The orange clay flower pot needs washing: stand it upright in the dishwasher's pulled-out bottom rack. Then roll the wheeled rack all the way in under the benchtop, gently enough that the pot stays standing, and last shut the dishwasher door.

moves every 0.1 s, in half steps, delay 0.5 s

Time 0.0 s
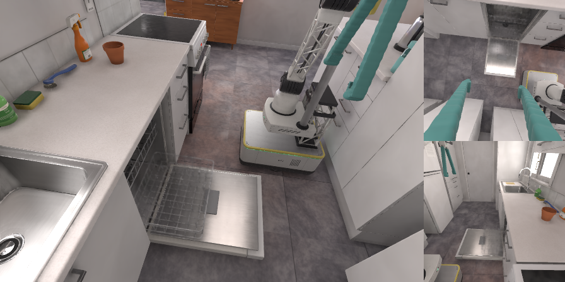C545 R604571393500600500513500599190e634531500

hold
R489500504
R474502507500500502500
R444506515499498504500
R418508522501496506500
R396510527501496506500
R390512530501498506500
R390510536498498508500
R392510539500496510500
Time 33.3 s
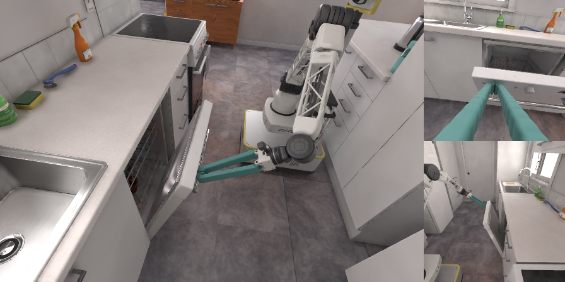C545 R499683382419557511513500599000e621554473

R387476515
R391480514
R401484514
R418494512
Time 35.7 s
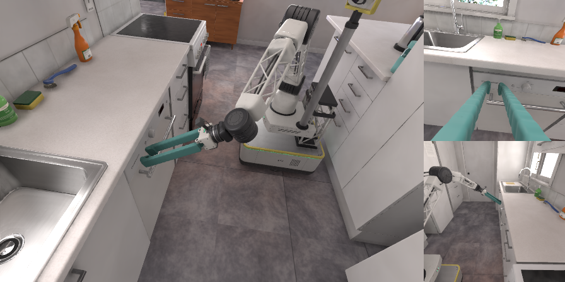C545 R450667390417555511513500599036e594558481

R528496502
R512498502
R504498501500500498500
hold
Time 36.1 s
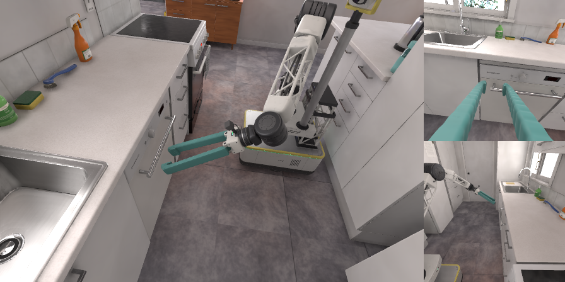C545 R474665385417555511513500599076e609552480

hold
hold
hold
hold
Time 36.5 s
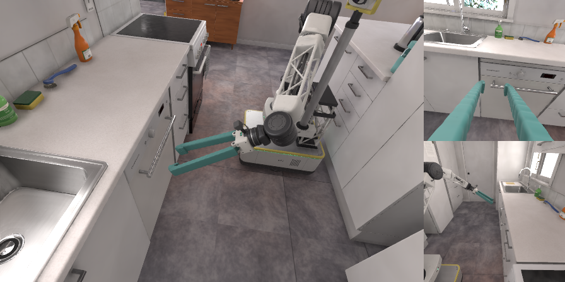C545 R478664385418556511513500599080e611551480

hold
hold
hold
hold
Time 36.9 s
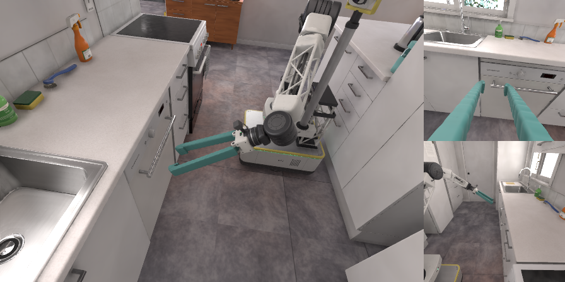C545 R478664385418556511513500599080e611551480

hold
hold
hold
hold
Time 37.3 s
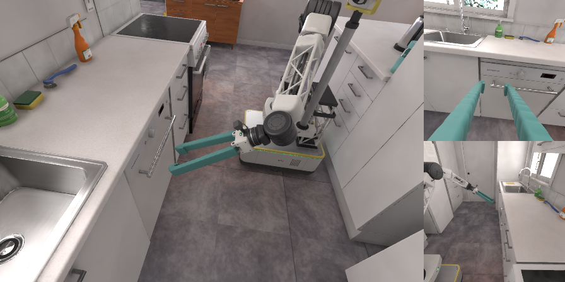C545 R478664385418556511513500599080e611551480

done
